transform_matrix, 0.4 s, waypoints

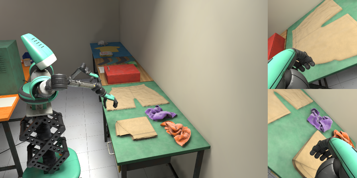R 500 -300 984, -2 0 -100, 100 0 -2, 55, tips 15 12 124, 21 82 125, 4 82 125, -12 83 122, -27 85 109. L 501 151 985, -1 0 -100, -100 0 1, 56, tips 15 -11 124, 21 -82 126, 4 -83 125, -12 -83 122, -27 -85 109. Base. Camera 65 -1708 1841, 38 82 -43, 91 -41 1
right matrix: 0.005 1.000 -0.016 0.500 1.000 -0.005 0.000 -0.300 0.000 -0.016 -1.000 0.984; gripper: 0.055; thumb: 0.015 0.012 0.124; index: 0.021 0.082 0.125; middle: 0.004 0.082 0.125; ring: -0.012 0.083 0.122; little: -0.027 0.085 0.109
left matrix: 0.000 -1.000 -0.010 0.501 -1.000 0.000 0.004 0.151 -0.004 0.010 -1.000 0.985; gripper: 0.056; thumb: 0.015 -0.011 0.124; index: 0.021 -0.082 0.126; middle: 0.004 -0.083 0.125; ring: -0.012 -0.083 0.122; little: -0.027 -0.085 0.109
base: 0.000 0.000 0.000

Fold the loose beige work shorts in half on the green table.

right matrix: 0.005 1.000 -0.017 0.499 1.000 -0.005 0.001 -0.299 0.001 -0.017 -1.000 0.892; thumb: 0.015 0.011 0.124; little: -0.027 0.085 0.110
left matrix: 0.000 -1.000 -0.011 0.500 -1.000 0.000 0.004 0.151 -0.004 0.011 -1.000 0.893; little: -0.027 -0.085 0.110
